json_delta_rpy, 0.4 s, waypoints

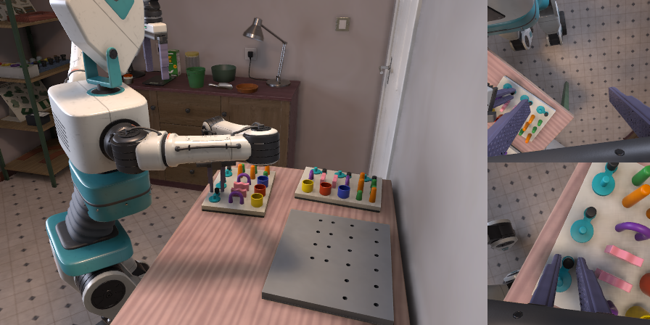R 378 -64 853, 12 22 -97, 87 -48 0, 26. L 309 208 1214, 0 0 -100, 0 100 0, 128. Camera -212 -1112 1555, 50 74 -45, 83 -56 0

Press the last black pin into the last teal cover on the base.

{"right": {"position": {"x": -0.3, "y": 0.7, "z": 11.4}, "rotation": {"roll": -12.1, "pitch": 6.5, "yaw": -0.6}, "grip": 0.00}, "left": {"position": {"x": 0.0, "y": 0.2, "z": -0.1}, "rotation": {"roll": 0.0, "pitch": 0.0, "yaw": 0.4}}}
